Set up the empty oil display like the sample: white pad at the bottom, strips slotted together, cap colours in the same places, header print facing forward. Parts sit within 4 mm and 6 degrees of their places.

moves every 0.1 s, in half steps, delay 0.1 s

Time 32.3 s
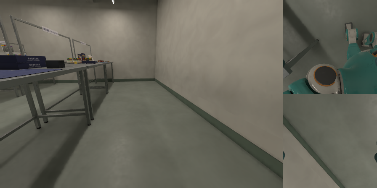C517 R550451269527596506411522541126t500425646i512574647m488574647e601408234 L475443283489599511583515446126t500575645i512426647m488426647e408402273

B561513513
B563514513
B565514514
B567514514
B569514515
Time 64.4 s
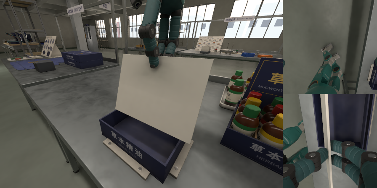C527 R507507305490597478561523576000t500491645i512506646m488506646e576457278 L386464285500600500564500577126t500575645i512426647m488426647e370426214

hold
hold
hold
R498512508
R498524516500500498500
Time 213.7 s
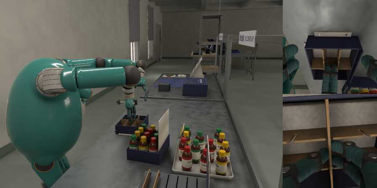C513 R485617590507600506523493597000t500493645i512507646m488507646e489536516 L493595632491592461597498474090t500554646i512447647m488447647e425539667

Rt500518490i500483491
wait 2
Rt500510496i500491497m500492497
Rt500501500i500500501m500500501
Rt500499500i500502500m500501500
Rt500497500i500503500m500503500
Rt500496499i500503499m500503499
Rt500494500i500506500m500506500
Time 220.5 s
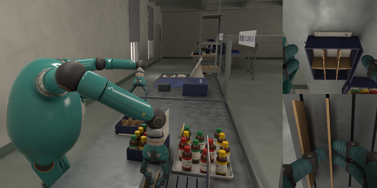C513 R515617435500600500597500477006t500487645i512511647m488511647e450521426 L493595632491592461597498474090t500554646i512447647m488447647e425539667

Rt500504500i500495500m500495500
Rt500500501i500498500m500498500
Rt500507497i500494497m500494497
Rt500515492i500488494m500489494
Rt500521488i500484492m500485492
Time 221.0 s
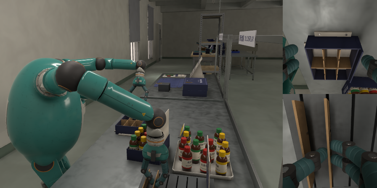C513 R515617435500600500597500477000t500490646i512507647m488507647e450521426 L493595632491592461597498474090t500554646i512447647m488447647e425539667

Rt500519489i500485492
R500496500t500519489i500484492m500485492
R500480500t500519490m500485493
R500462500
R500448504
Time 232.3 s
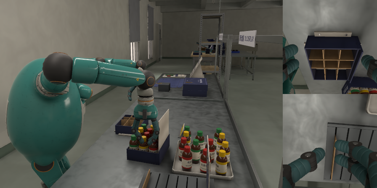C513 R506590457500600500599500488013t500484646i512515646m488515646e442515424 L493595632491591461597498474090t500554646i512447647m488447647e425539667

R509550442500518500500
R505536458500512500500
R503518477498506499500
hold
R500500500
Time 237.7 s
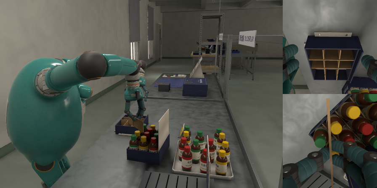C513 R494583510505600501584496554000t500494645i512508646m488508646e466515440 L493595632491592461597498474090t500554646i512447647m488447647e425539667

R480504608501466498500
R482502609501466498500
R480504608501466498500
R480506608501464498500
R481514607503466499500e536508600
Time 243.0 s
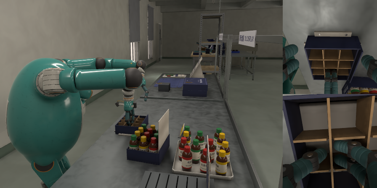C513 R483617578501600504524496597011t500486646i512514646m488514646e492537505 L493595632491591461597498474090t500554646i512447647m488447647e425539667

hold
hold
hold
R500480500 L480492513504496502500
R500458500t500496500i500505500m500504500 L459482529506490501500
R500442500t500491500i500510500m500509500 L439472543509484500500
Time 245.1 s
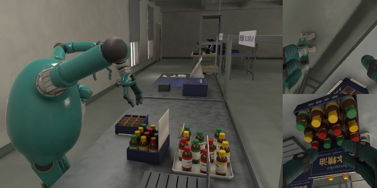C513 R495569523533591475557502582033t500474646i512525646m488525647e479504466 L425565680501600494594501534090t500554646i512447647m488447647e352513681

R519448420488516483500 L441474538508486502500
R517454428489514486500 L457482528506490501500
R514464444492512489500 L479490516504494502500
R509474460495508491500 L493498505502498501500
R506486478496504494500
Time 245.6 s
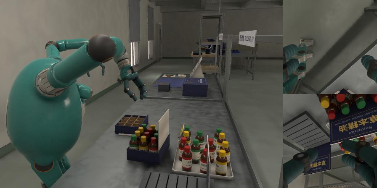C513 R499557504540584463567500574033t500474646i512525646m488525647e470502452 L413560688500600500590500543090t500554646i512447647m488447647e340510676

hold
R500500500
hold
B500500501
B499497508
B499492520
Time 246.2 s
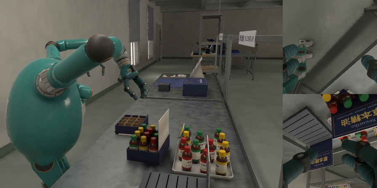C513 R499555502541583462568500574033t500474646i512525646m488525647e469502450 L413561688500600500590500543090t500554646i512447647m488447647e340510676

L501498498 B498486536
B498481549
B497476560
B497473568
B497471573
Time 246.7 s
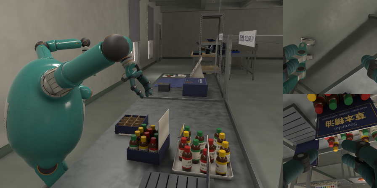C513 R507555511546583468557500583033t500474646i512525646m488525647e484502456 L395560683500600500583500555090t500554646i512447647m488447647e324510660

B498471574
B498472571
B498475565
B498478557
B498482546
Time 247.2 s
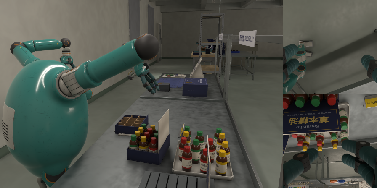C513 R517556530553583481533500594033t500474646i512525646m488525647e510502471 L365560666500600500566500575090t500554646i512447647m488447647e302510626

B498487533
B499494517
hold
hold
hold
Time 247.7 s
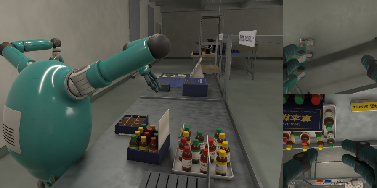C513 R520556538555583487523500597033t500474646i512525646m488525647e519502479 L354560658500600500558500582090t500554646i512447647m488447647e296510611

hold
hold
E491500
E469498
E441496
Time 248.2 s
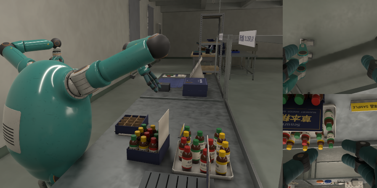C513 R520556538555583487523500597033t500474646i512525646m488525647e519502478 L354560658500600500558500582090t500554646i512447647m488447647e296510612

E423495
E426495
E449497
hold
hold
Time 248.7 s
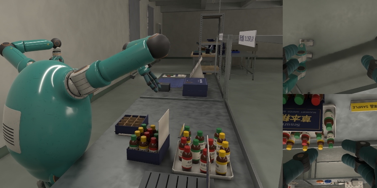C513 R520556538555583487523500597033t500474646i512525646m488525647e519502478 L354560658500600500558500582090t500554646i512447647m488447647e296510612

hold
hold
hold
hold
R509506480499494504500
R519514458498486511500
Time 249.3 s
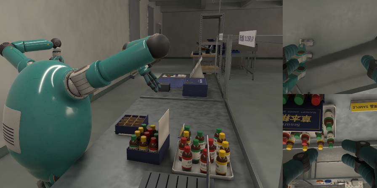C513 R520556538554583487522500597033t500474646i512525646m488525647e519502478 L354561658500600500558500582090t500554646i512447647m488447647e296510612

R530522435496480517500
R534528422495474521500
R539528415497472522500
R540530413497472522500
R540530413494470523500
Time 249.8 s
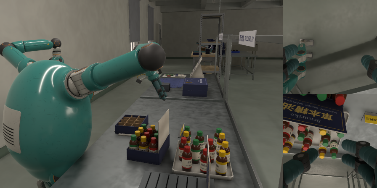C513 R528562519541591496501504600033t500474646i512525646m488525647e512510451 L354560658500600500558500582090t500554646i512447647m488447647e296510612

R538532412494470523500
R541534412494470523500e440528428
R541538412494470523500e448526445
R539546415494470523500e459518460
R538556417494472523500e469512471
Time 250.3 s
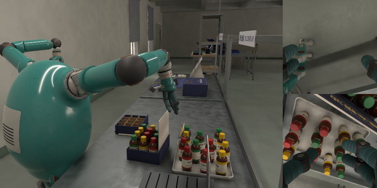C513 R538572496521598501473505596033t500474646i512525646m488525647e496517429 L354561658500600500558500582090t500554646i512447647m488447647e296510612

R538562419495472521500
R535568424495474521500
R532564432496476517500
R527562443495480514500
R517556465497488508500
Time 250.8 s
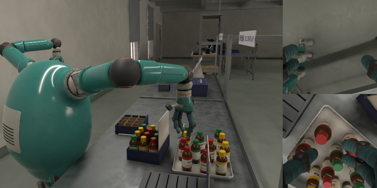C513 R547589476503600501450501587033t500474646i512525646m488525647e491519425 L354560658500600500558500582090t500554646i512447647m488447647e296510612

R506548487499494502500
R499528497500498500500
hold
R500500500
hold
hold
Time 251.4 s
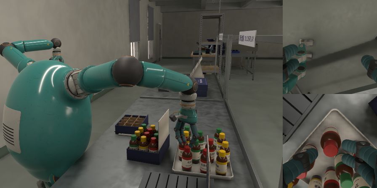C513 R548597473500600500447500585033t500474646i512525646m488525647e493518427 L354560658500600500558500582090t500554646i512447647m488447647e296510612

R503504502
R508510503
R509518501
R506522502
R502526501
R500526500e507506505
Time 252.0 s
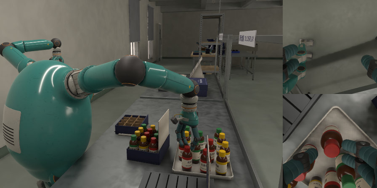C513 R549601473500600500447500585033t500474646i512525646m488525647e495518428 L354560658500600500558500582090t500554646i512447647m488447647e296510612

R500518500
hold
hold
Rt500504500i500496500m500496500
Rt500505500i500495500m500495500
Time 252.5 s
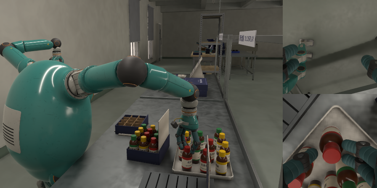C513 R549604473500600500447500585033t500474646i512525646m488525647e496518429 L354560658500600500558500582090t500554646i512447647m488447647e296510612

Rt500505500
Rt500505500i500495500m500495500
Rt500505500i500495500m500495500
Rt500505500i500495500m500495500
Rt500502500i500499500m500495500
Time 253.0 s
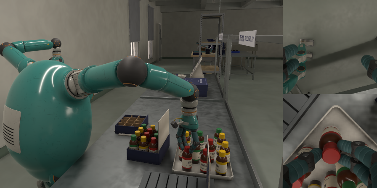C513 R549604473500600500447500585019t500482646i512518647m488518647e496518429 L354560658500600500558500582090t500554646i512447647m488447647e296510612

Rt500504499i500497499m500498499
Rt500510496i500493497m500493497
Rt500516493i500488495m500489495
R500496500t500512495i500491497m500491497
R500474500t500512495i500491497
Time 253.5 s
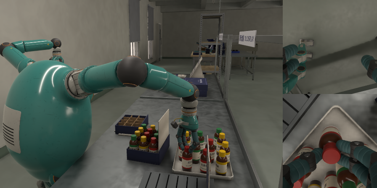C513 R549605473500600500447500585016t500484645i512517646m488516646e496518429 L354560658500600500558500582090t500554646i512447647m488447647e296510612

R500450500m500491497
R500432500
R502422501t500513495i500489497m500490497
R501408503t500515494i500488496m500488496e490504490
R496396509t500516493i500487495m500487495e495504494
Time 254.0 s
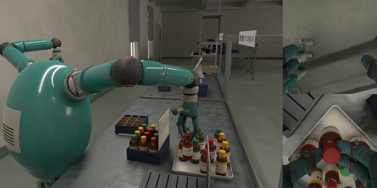C513 R549589473500600500447500585016t500484645i512517646m488516646e493518426 L354560658500600500558500582090t500554646i512447647m488447647e296510612

R485396526e503500502
R475406544i500487495
R465418561
R458428573
R454434578
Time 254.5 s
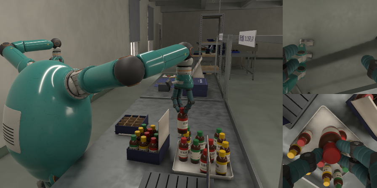C513 R543563484500600500447500585015t500484645i512516646m488516646e494518428 L354560658500600500558500582090t500554646i512447647m488447647e296510612

R453436579500500500500
R454444582
R451456585
R448476590
R443494594
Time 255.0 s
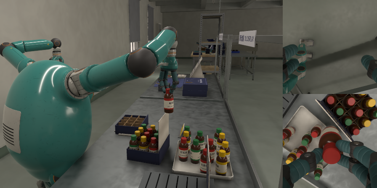C513 R530549506501600500447501585015t500484645i512516646m488516646e504513438 L354560658500600500558500582090t500554646i512447647m488447647e296510612

R443512594
R445526591
R447540588e528482565
R451552583e526484564
R452556581e526488571
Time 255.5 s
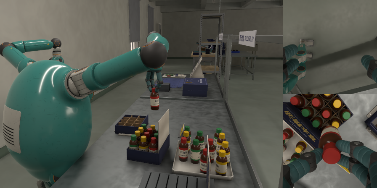C513 R516555530500600499447501585015t500484645i512516646m488516646e514508456 L354560658500600500558500582090t500554646i512447647m488447647e296510612

R452560581502500501500
R451558583
R449558581
R450558580
R452558581e509506596
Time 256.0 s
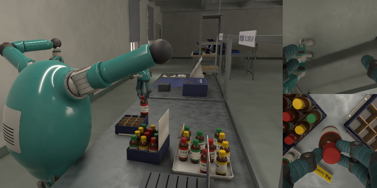C513 R503571553500600499447501585015t500484645i512516646m488516646e521507478 L354560658500600500558500582090t500554646i512447647m488447647e296510612

R454556578
R458552568
R472552544
R488546521
R497528505
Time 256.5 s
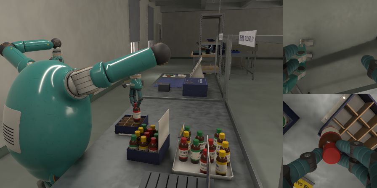C513 R493586569500600499447501585015t500484645i512516646m488516646e522511502 L354561658500600500558500582090t500554646i512447647m488447647e296510612

hold
hold
R500498500502500501500
hold
hold
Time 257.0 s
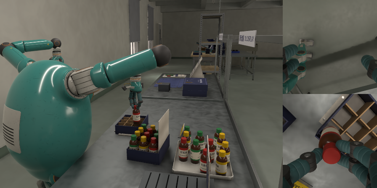C513 R493588570500600500447500585015t500484645i512516646m488516646e522513503 L354560658500600500558500582090t500554646i512447647m488447647e296510612

R500508500502500501500
R500518500
R500524500502500501500
R500528500
R500536500
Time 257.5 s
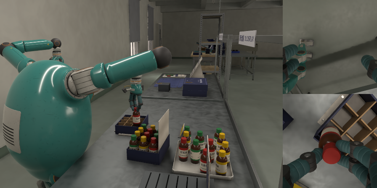C513 R493592570499600501447498585015t500484645i512516646m488516646e523515503 L354560658500600500558500582090t500554646i512447647m488447647e296510612

R500544500e503516509
R500546500e502518511
R500542500e503518509
R500524500
R498510499t500512495i500490496m500490496
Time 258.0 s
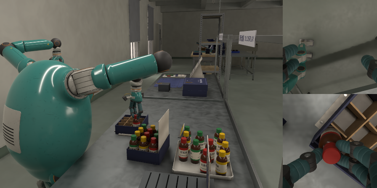C513 R493604570499600501447499585015t500484645i512516646m488516646e524520506 L354560658500600500558500582090t500554646i512447647m488447647e296510612

Rt500504499i500497499m500497499
R500500500t500499500i500501500m500501500
Rt500498500i500502500m500502500
Rt500497500i500503500m500503500
Rt500496500i500504500m500504500
Rt500493500i500507500m500507500
Ri500505500
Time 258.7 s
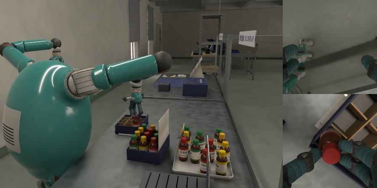C513 R493604570499600501447499585024t500479645i512520646m488520646e524520506 L354560658500600500558500582090t500554646i512447647m488447647e296510612

hold
Rm500501500
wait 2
R500480500
R500458500
R505444496
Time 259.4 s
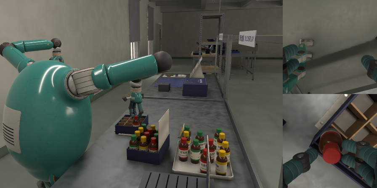C513 R493602570499600501447499585033t500474645i512525646m488525646e524520505 L354561658500600500558500582090t500554646i512447647m488447647e296510612

R516444491
R541450475
R564458459
R578462449e499484424
R582462447498500499500
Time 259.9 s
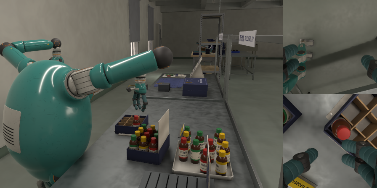C513 R501589565499600502447498585033t500474645i512525646m488524646e524514494 L354561658500600500558500582090t500554646i512447647m488447647e296510612

R581460449
R581462449
R581462449498500499500
R581464449
R584470448498500499500
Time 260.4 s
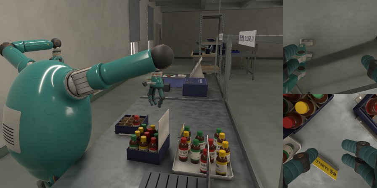C513 R523578550499600501447499585033t500474645i512525646m488524646e522512476 L354561658500600500558500582090t500554646i512447647m488447647e296510612

R584480448
R578510449e493504471
R573542453498500499500e496506481
R569560455
R567566456
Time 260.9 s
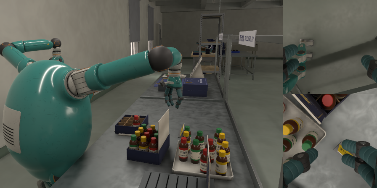C513 R544578537499600501447499585033t500474645i512525646m488524646e520513466 L354560658500600500558500582090t500554646i512447647m488447647e296510612

R559562463
R548558470
R527552482
R510546492
R503528499
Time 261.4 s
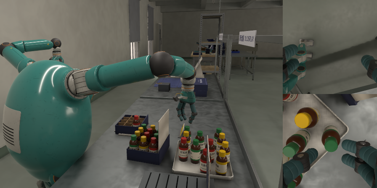C513 R558594527499600500447499585033t500474645i512525646m488524646e521518465 L354560658500600500558500582090t500554646i512447647m488447647e296510612

hold
hold
hold
R501504503
R504510505498500499500
R505518506
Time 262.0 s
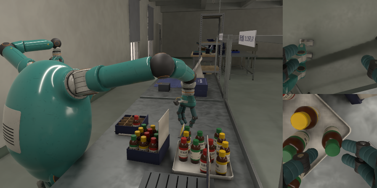C513 R558598528500600500447500585033t500474645i512525646m488524646e522519466 L354560658500600500558500582090t500554646i512447647m488447647e296510612

R504522505
R501526503
R500526500
R500516500
R500506500
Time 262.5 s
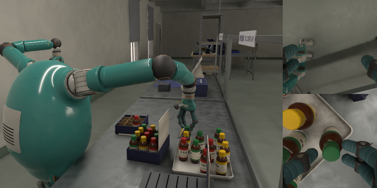C513 R559604528500600500447501585033t500474645i512525646m488524646e523521468 L354560658500600500558500582090t500554646i512447647m488447647e296510612

hold
Rt500505500i500495500m500495500
hold
Rm500495500
Rt500505500i500495500m500495500
Rt500505500i500495500m500495500
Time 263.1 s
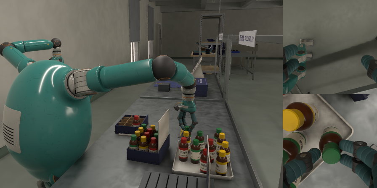C513 R559604528500600500447501585024t500479645i512520646m488520646e523522468 L354560658500600500558500582090t500554646i512447647m488447647e296510612

Rm500495500
Rt500499500i500501500m500495500
Rt500504499i500497499m500497499
Rt500511496i500492497m500494497
Rt500514495i500490497m500493497
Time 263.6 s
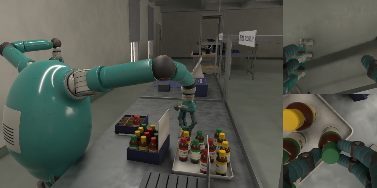C513 R559604529500600500447501585019t500481646i512518647m488516647e523522468 L354560658500600500558500582090t500554646i512447647m488447647e296510612

R500486500t500512495m500492497
R500462500m500491497
R500440500i500490497
R500428500t500511496
R499416502t500513495i500489496m500490496
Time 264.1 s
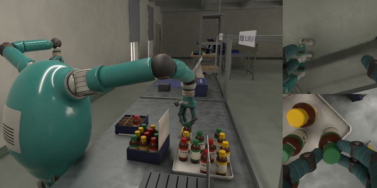C513 R559597528500600500447500585016t500484645i512517646m488516646e522520467 L354560658500600500558500582090t500554646i512447647m488447647e296510612

R497402505t500514494i500488496m500488496e491470496
R480406518t500516493i500486495m500487495
R453426540
R430456559
R420480567
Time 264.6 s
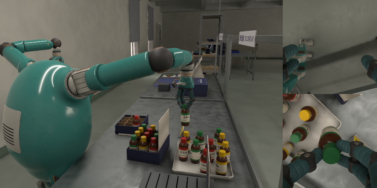C513 R554575533500600500447500585015t500484645i512516646m488515646e520513466 L354560658500600500558500582090t500554646i512447647m488447647e296510612

R415496571
R413498571e506488548
R413498571e504484554
R415498571e504486558
R415502571502500501500e504492566
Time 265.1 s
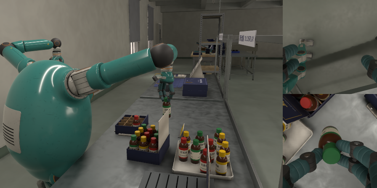C513 R532572551501600500447501585015t500484645i512516646m488515646e522510478 L354560658500600500558500582090t500554646i512447647m488447647e296510612

R414498572e499490569
R413498571e495490574
R414498569e491490581
R415502571e487490583
R415500571
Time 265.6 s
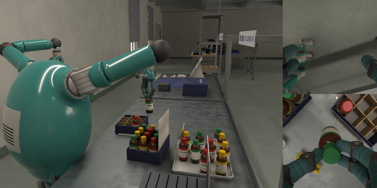C513 R509572570500600500447501585015t500484645i512516646m488515646e521508498 L354561658500600500558500582090t500554646i512447647m488447647e296510612

R434524554
R465560527
R491580506
R501568498
R501542498
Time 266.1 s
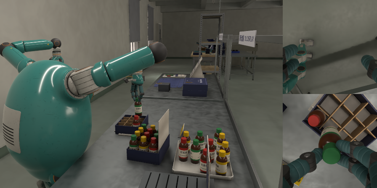C513 R495583582500600499447501585015t500484645i512516646m488515646e520511513 L354561658500600500558500582090t500554646i512447647m488447647e296510612

R498518499
hold
hold
hold
R504508498501500503500
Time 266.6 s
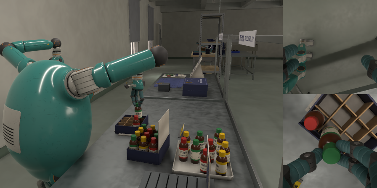C513 R495588582500600500447500585015t500484645i512516646m488515646e520514514 L354560658500600500558500582090t500554646i512447647m488447647e296510612

R504516498501500506500
R504524498502500504500
R501528498e503508499
R500536500e501512506
R499542502e502518508
